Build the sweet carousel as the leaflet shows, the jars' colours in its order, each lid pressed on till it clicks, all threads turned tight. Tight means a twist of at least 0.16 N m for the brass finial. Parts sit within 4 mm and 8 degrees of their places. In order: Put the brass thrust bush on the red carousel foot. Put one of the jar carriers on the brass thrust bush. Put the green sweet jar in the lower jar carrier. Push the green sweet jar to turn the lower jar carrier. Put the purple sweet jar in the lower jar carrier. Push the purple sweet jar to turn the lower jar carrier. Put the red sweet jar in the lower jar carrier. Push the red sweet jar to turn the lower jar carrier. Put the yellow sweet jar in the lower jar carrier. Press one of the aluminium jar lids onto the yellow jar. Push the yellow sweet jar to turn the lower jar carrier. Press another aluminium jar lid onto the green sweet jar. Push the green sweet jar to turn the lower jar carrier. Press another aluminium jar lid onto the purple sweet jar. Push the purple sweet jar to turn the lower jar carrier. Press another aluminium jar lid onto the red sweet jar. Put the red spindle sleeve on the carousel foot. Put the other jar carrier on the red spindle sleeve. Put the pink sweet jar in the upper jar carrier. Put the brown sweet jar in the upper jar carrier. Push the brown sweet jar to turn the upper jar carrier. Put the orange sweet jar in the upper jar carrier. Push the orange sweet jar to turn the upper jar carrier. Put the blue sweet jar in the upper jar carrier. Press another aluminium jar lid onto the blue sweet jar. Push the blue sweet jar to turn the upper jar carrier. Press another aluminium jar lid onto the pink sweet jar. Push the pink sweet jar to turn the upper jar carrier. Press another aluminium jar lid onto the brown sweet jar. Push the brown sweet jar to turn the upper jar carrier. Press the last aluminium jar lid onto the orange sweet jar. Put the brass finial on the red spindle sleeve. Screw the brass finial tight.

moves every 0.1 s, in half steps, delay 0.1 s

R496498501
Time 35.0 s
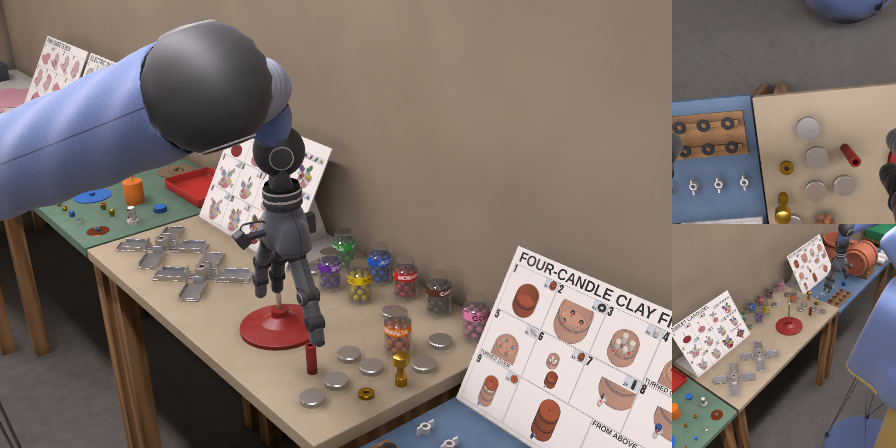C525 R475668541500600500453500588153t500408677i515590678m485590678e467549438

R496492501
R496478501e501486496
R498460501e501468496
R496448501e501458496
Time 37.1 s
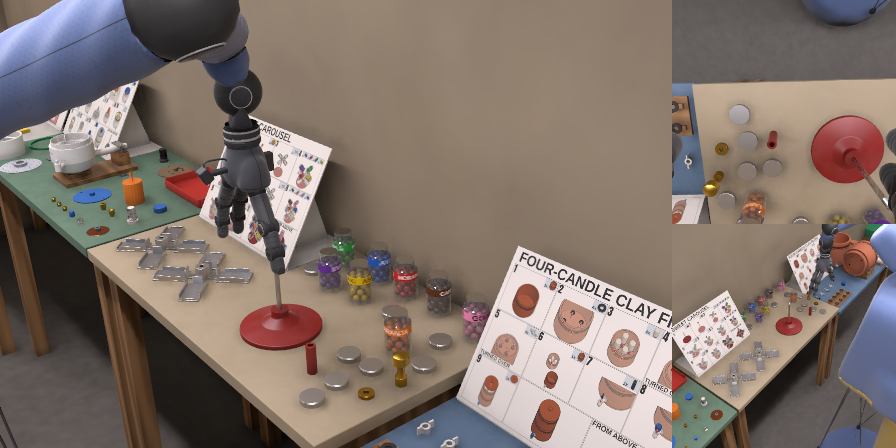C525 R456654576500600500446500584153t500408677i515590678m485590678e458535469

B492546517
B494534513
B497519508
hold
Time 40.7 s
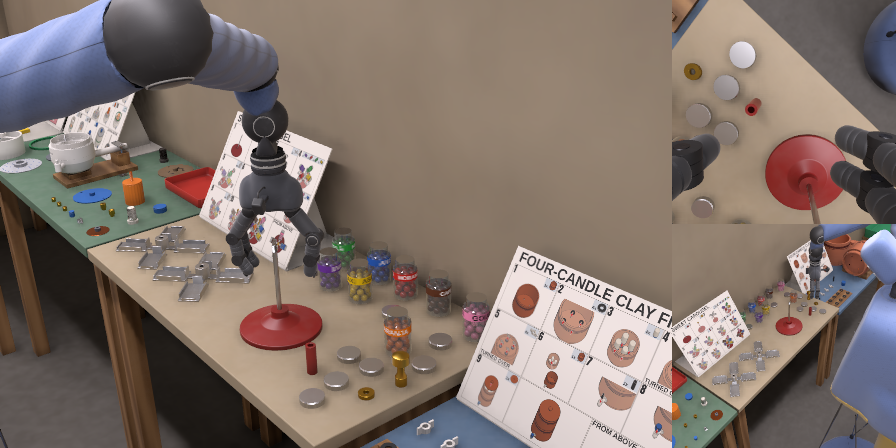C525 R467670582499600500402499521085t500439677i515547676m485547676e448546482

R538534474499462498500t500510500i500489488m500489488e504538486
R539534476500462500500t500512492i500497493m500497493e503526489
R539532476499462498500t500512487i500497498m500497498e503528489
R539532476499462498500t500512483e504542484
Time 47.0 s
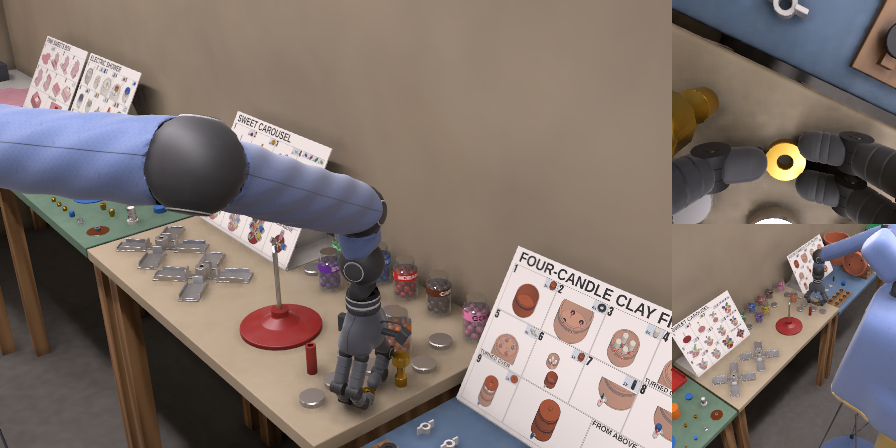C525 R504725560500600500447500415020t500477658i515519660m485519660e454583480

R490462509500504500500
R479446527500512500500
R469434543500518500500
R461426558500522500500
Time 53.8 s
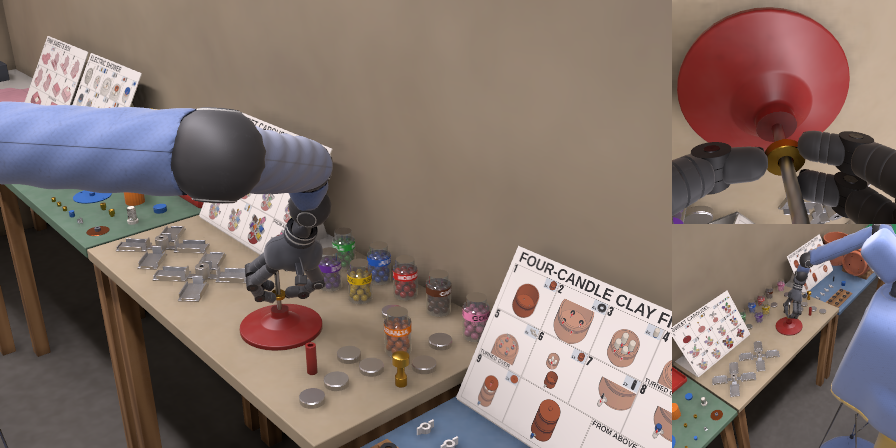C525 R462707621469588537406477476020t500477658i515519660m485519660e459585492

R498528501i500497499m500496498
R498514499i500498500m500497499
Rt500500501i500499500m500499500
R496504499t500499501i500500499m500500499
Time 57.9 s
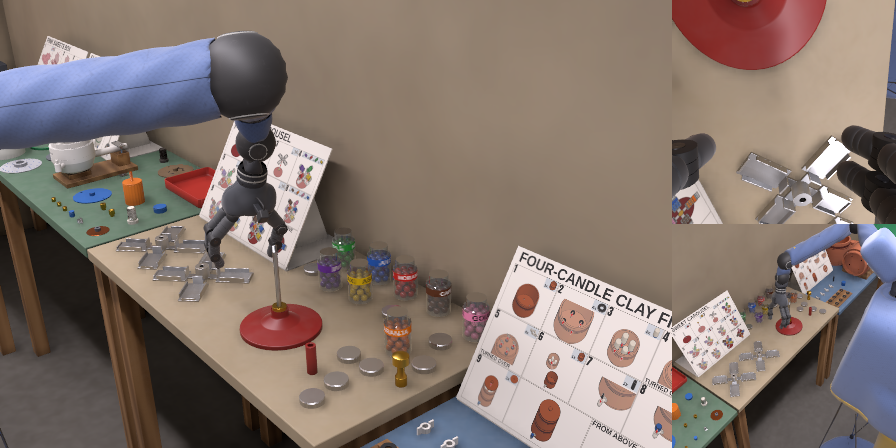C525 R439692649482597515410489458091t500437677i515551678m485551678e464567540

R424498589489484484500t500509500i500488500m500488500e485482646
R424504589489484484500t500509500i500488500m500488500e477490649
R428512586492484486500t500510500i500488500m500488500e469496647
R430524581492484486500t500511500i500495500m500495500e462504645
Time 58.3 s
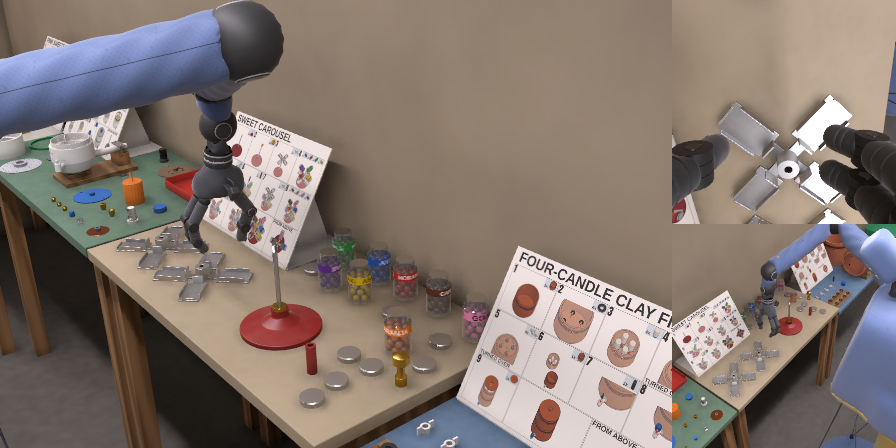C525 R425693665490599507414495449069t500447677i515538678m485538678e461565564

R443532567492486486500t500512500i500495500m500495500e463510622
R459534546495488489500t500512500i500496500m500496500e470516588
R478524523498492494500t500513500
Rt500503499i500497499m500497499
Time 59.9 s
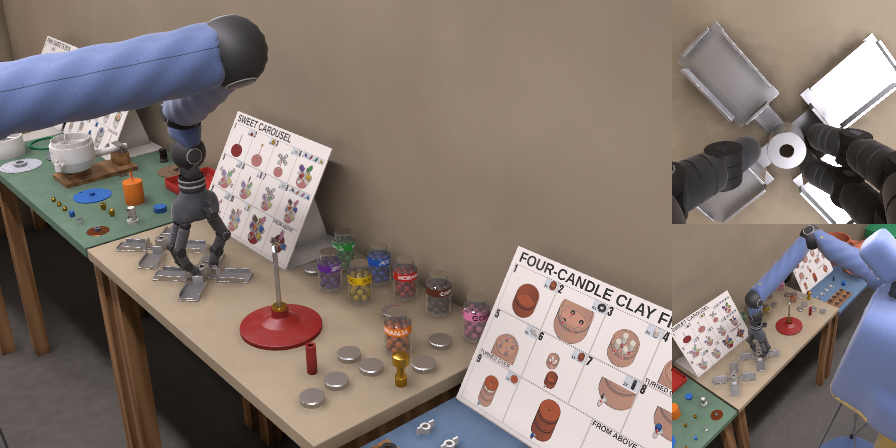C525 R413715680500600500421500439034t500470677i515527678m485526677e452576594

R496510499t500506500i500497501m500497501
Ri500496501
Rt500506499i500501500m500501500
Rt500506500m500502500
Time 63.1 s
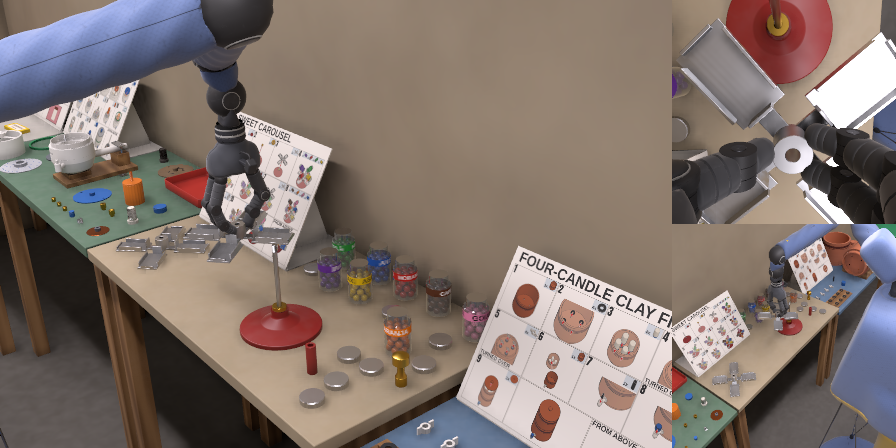C525 R446672641500600501414501449021t500482676i515525678m485525677e459546537

R555440432
R551446435498504499500
R541462448498504499500
R527476465500504500500e494494464
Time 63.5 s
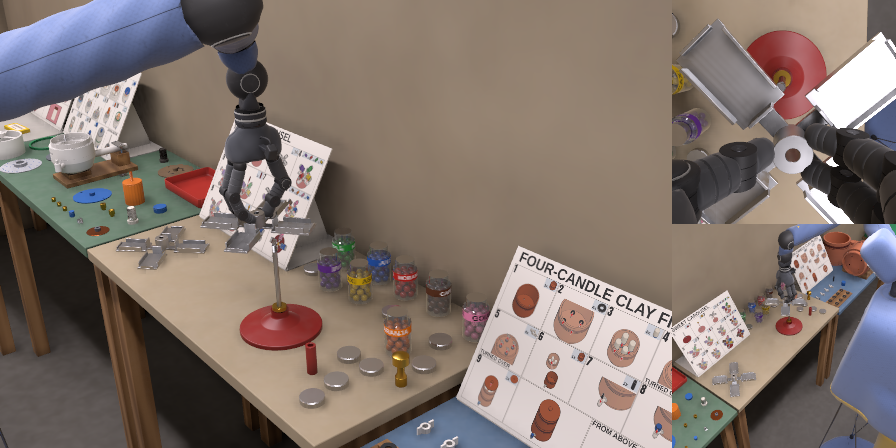C525 R456662628500600501413500452021t500482676i515525678m485525677e458543524

R512488484
R503492495498500499500
R496496501498500499500
hold
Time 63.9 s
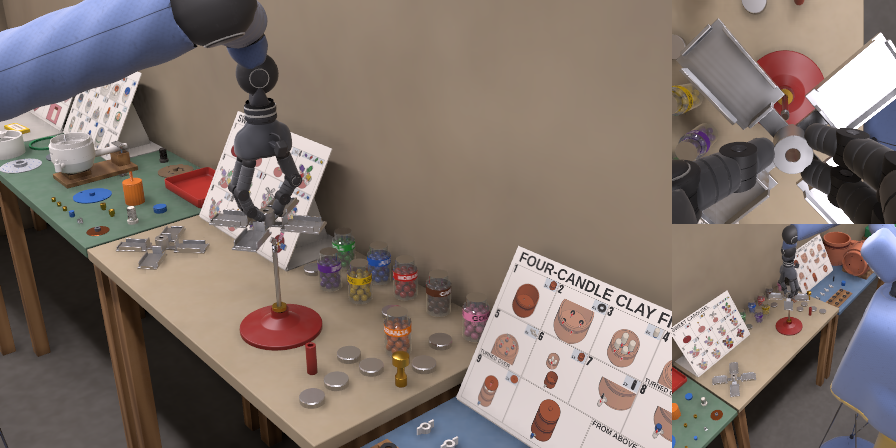C525 R460659623500600500412500453021t500482676i515525678m485525677e457542519

R498498499
R501506498
R505518496
R509532495501500502500
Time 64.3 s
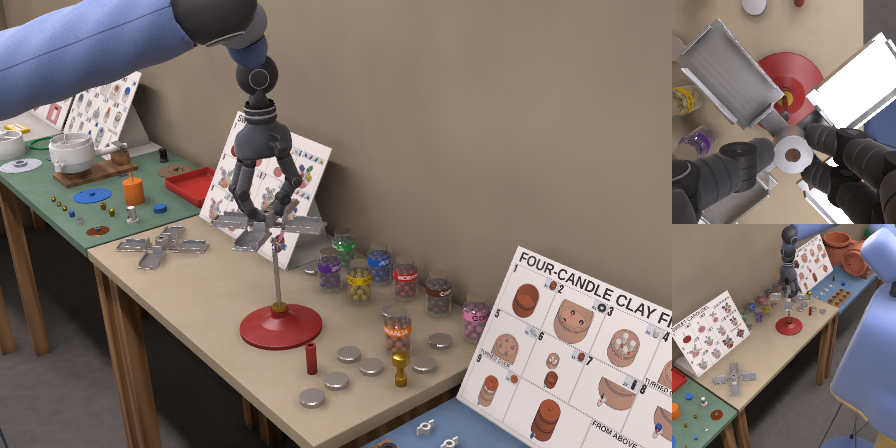C525 R461660623500600500412500453021t500482676i515525678m485525677e457542519

R511540495
R507536494
R501524498500500500500
R498512501
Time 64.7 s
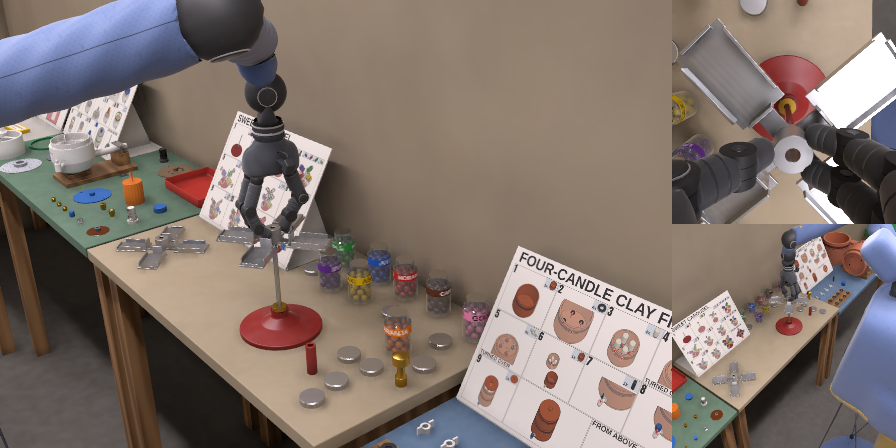C525 R463669622499600500412499453021t500482676i515525678m485525677e459547519

R496506501
hold
hold
hold
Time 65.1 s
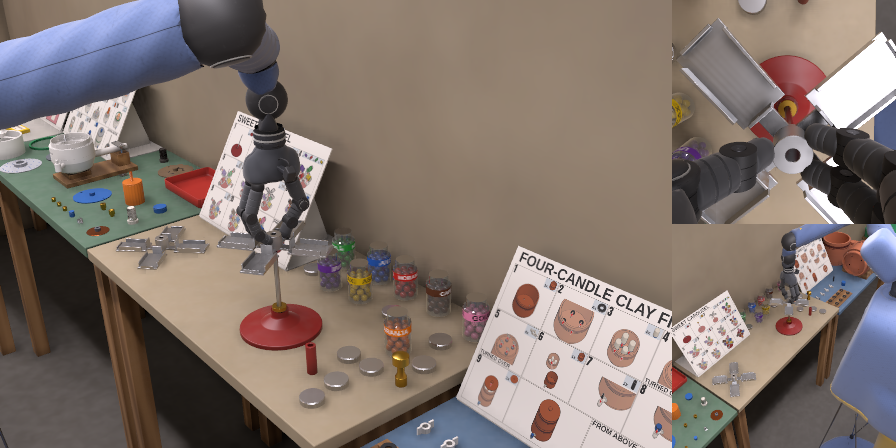C525 R463671622499600500412499453021t500482676i515525678m485525677e459549520

R498498501
R498502501
R496508501
R496510501e501506504
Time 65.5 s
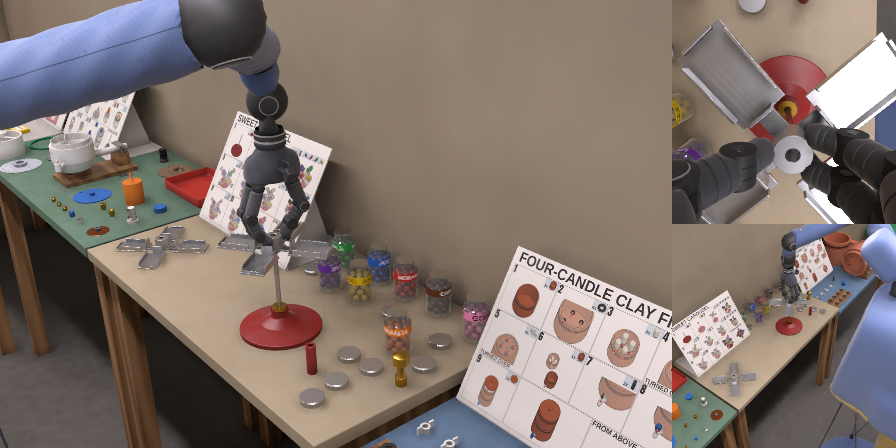C525 R463672622499600500412499453021t500482676i515525678m485525677e459549520

R498510501e501506504
R498506501e502506499
hold
hold
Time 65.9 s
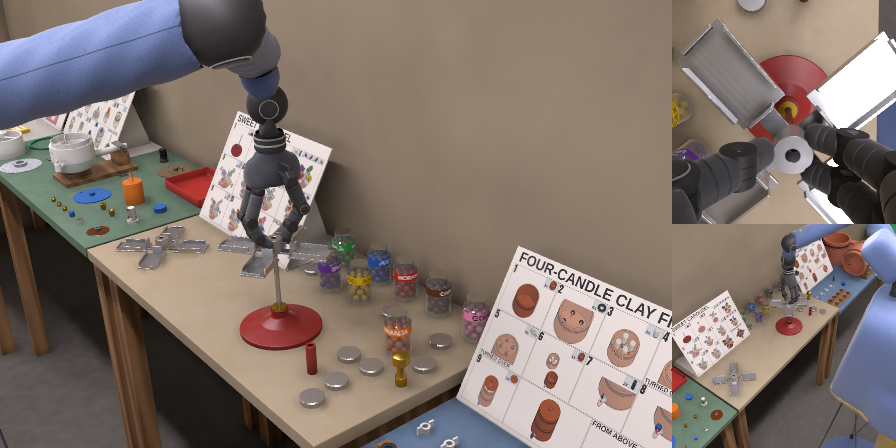C525 R463673622499600500412499453021t500482676i515525677m485524677e460549520

hold
R498502499
R499498496
R497498497
R493498498
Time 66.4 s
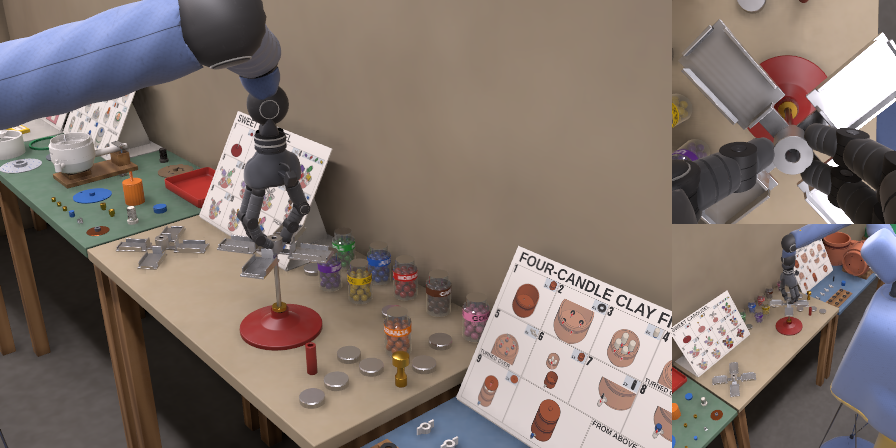C525 R463673622499600500412499453021t500482676i515525677m485525677e460549520

R492498500
R493498504
R496494507
R498494507
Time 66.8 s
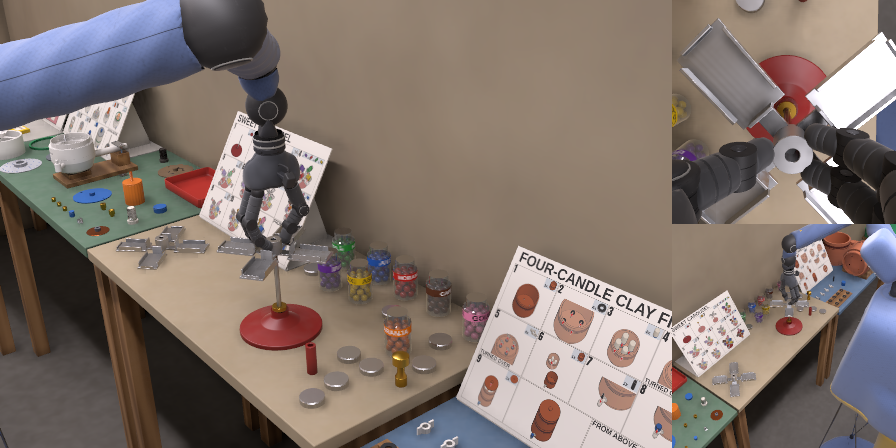C525 R463674622499600500412499453021t500482676i515525677m485524677e460550520

R499494504t500516493m500486495
R503494503
R502496501
R502496499
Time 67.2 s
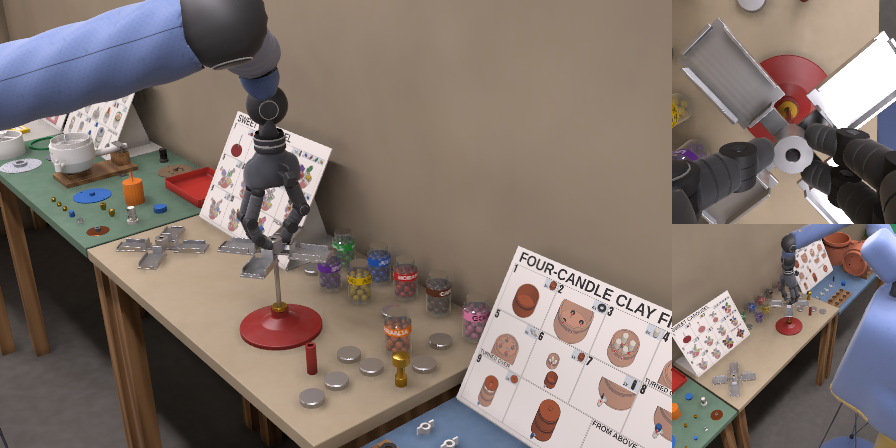C525 R463674622499600500412499453021t500482676i515525677m485525677e460550521

hold
R498496501
R498498501
R496500501
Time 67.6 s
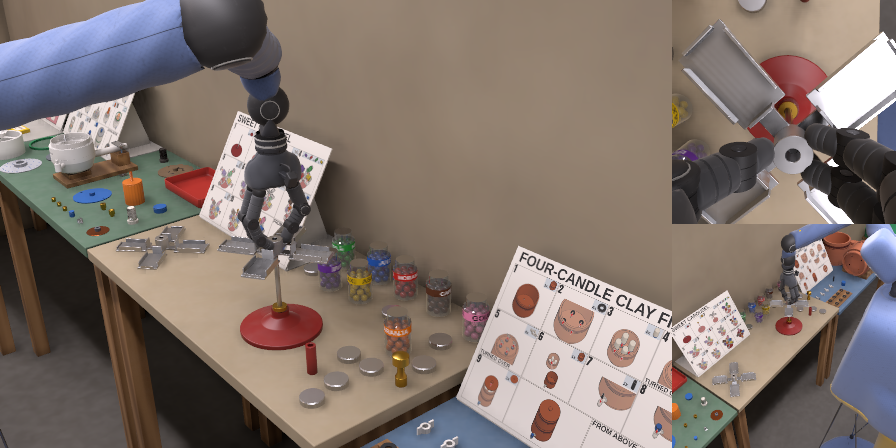C525 R464674622499600500412499453021t500482676i515525677m485525677e460550520

hold
R496498501
hold
hold
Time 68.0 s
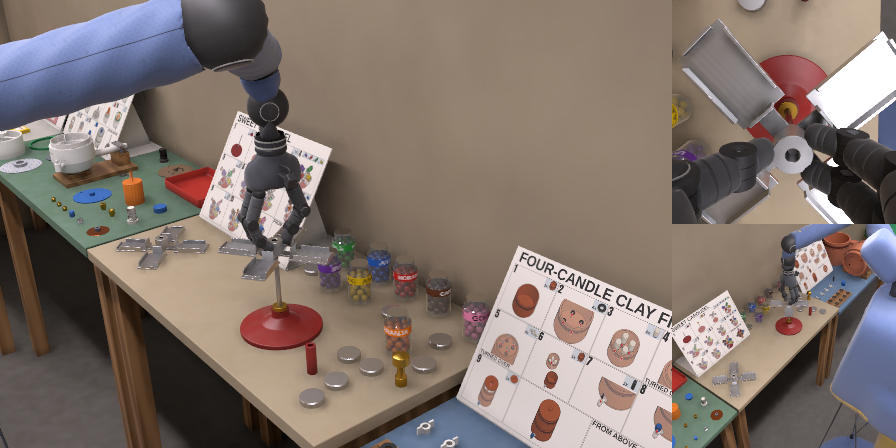C525 R464675622499600500412499453021t500482676i515525677m485525677e460550520

hold
R496506499
R496518499
R496536501
R498548501
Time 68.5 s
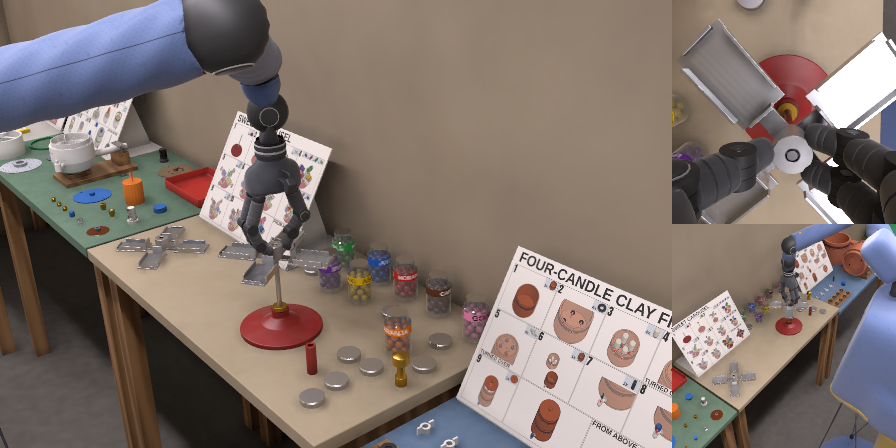C525 R463678622499600500412499453021t500482676i515525677m485525677e460552521

R498556501e508532514
R496556501e508532512
R496556501e509536508
R498556499e508536506
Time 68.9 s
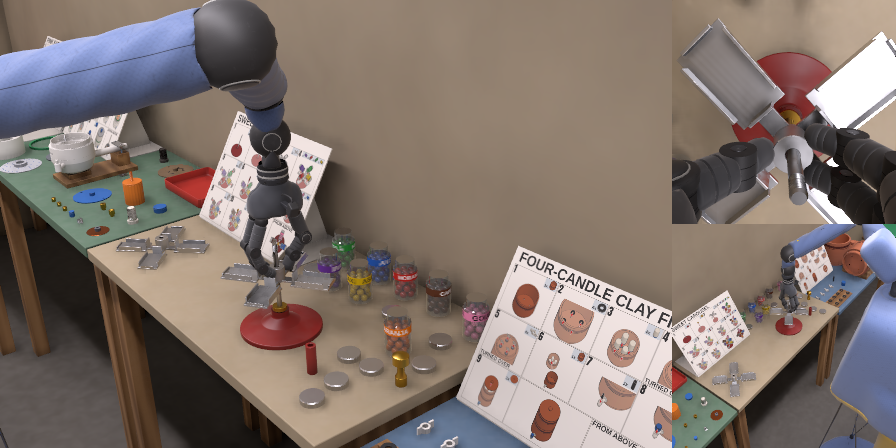C525 R463690622499600500412499453021t500482676i515525677m485525677e462558524

R498550499
R496542499
R496526501
R496514501t500512496i500489497m500489497
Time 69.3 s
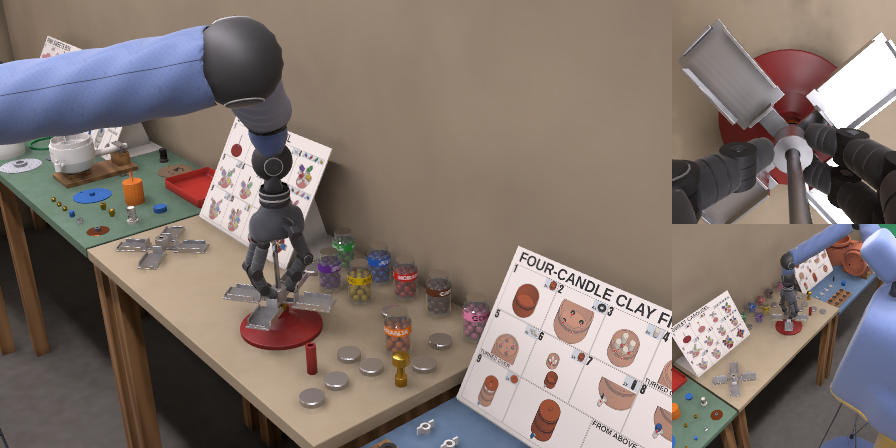C525 R463702622499600500412499453021t500482676i515525677m485525677e463564526

R498502501t500504499i500496499m500496499
Rt500499500i500501500m500501500
Rt500498500i500502500m500502500
Rt500497499i500503500m500503500
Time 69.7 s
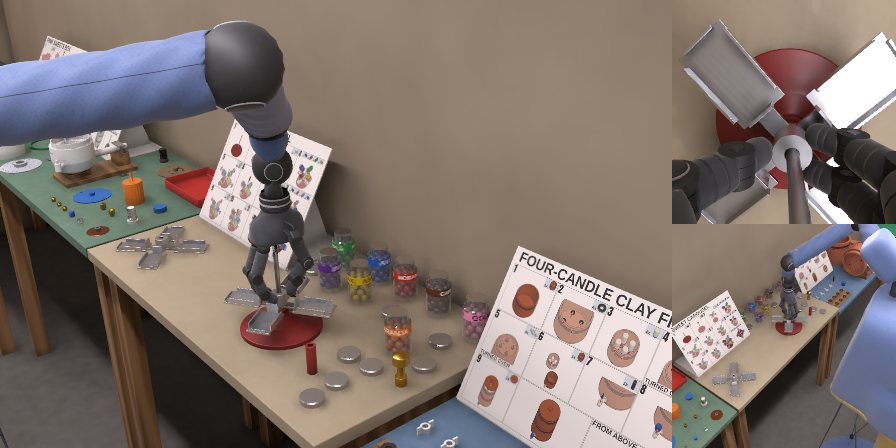C525 R463703622499600500412499453024t500479677i515526678m485526677e464566526

Rt500497499i500504500m500504500
Rt500492500i500504500m500505500
Ri500502500m500503500
Ri500502501m500503501
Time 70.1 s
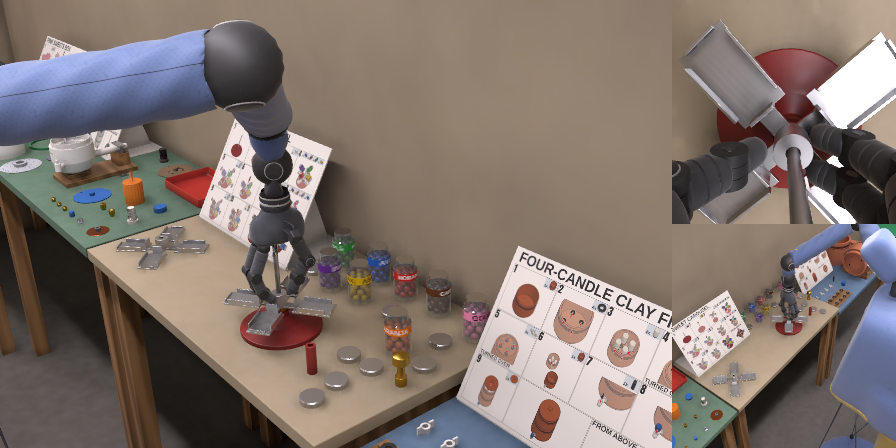C525 R463703622499600500412499453035t500472676i515530678m485530677e464566526

hold
Rt500499500m500503501
Ri500502500
hold
R496494499i500503500m500504501
R496480499
R496458501
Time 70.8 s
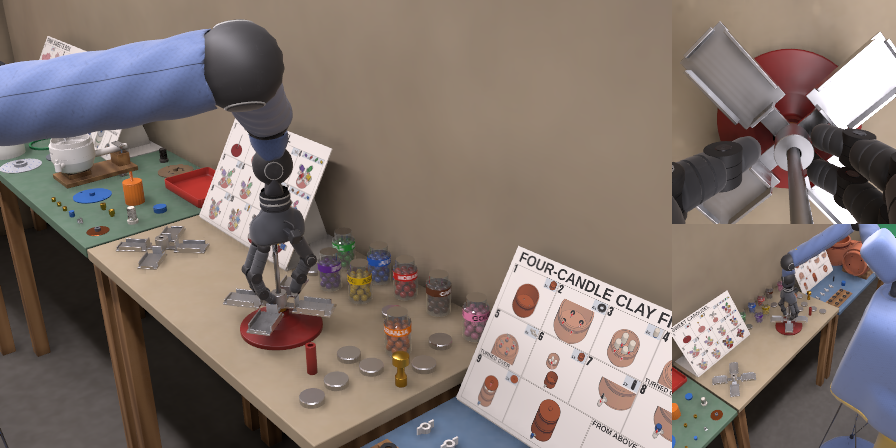C525 R464702622499600500412499453037t500470676i515530678m485530678e464566526

R496426501i500501500m500502500e492462488
R496402501i500497500m500496500e489448483
R496390501e486444481
R497392505498502501500t500494500i500503500m500502500e486448489
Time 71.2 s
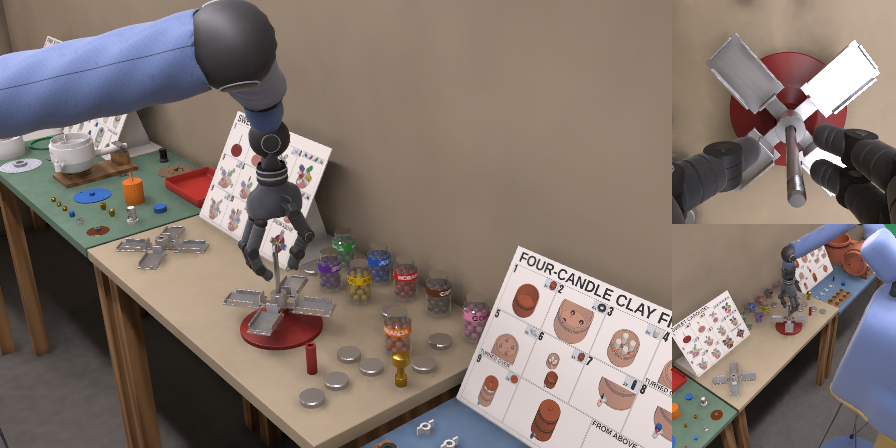C525 R463686622499600501412500453039t500470676i515531678m485531678e462558523

R498404521498508501500t500492500i500506500m500506499e490456507
R501422546498514501500i500506500e495466531
R508462571498518501500e502486564
R517496591500522500500e507506586
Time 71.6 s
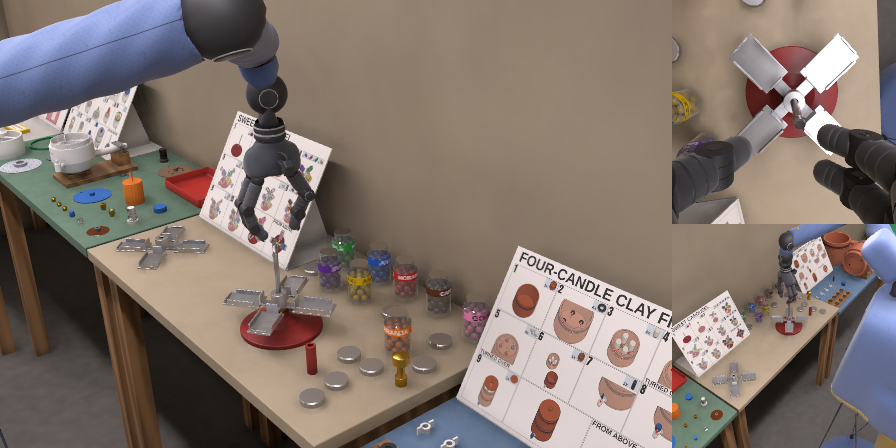C525 R464668628499600501409499460050t500463676i515536678m485536678e459548524

R525522599500526500500e508522598
R533530597499526498500e506530598
R540532592499524498500e504534597
R544532591501524498500e501536594
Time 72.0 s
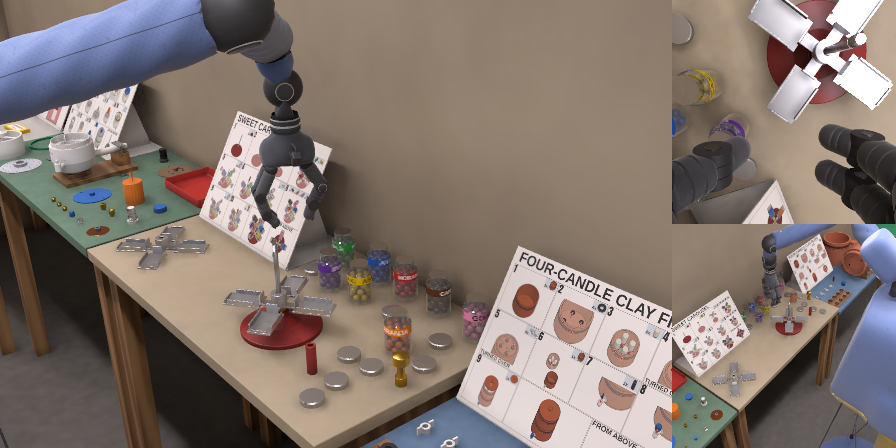C525 R470673648499600499403498477052t500462676i515536678m485536678e460550544

R550530590501526498500e496536593
R552532589501526496500
R555532588501526496500
R555534586501524498500
